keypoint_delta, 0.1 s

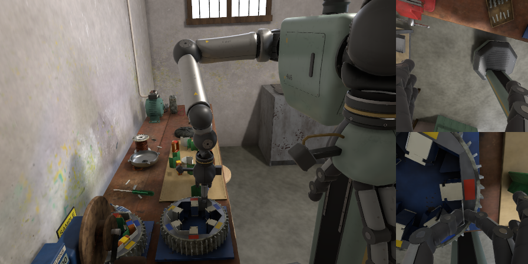R -3 565 763, -5 100 5, 0 -5 100, 0, tips 0 -6 145, 23 78 145, 0 8 146, -23 78 145. L 186 249 267, 0 100 0, -16 0 99, 126, tips 0 76 145, 23 -74 147, 0 -74 147, -23 -74 147. Base. Camera 649, -2 38 93, 100 4 0

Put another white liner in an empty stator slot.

R500500500500500496500499505t500498500i500501499m500500500r500501499 L500500500500500500500499500 B500500500
